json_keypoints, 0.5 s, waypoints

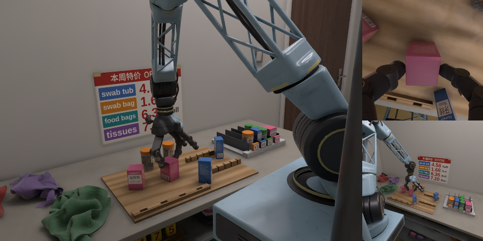R 603 38 89, 0 -2 -100, 18 -98 2, 49, tips 0 -38 176, 30 124 157, 0 34 178, -30 124 157. Camera -156 552 499, 76 -58 -28, -61 -79 -4
{"arm": {"points": [602.8, 40.9, 209.1, 596.7, 72.1, 88.4, 608.9, 4.5, 89.9], "thumb": [0.0, -37.6, 175.9], "index": [30.3, 124.3, 157.2], "middle": [0.0, 34.4, 177.9], "ring": [-30.3, 124.1, 157.3]}}

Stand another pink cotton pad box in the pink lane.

{"arm": {"points": [603.1, 36.9, 237.1, 598.9, 58.7, 116.6, 607.2, 9.9, 117.7], "thumb": [0.0, -26.5, 173.6], "index": [30.3, 111.8, 167.1], "middle": [0.0, 20.6, 174.8], "ring": [-30.3, 111.6, 167.1]}}
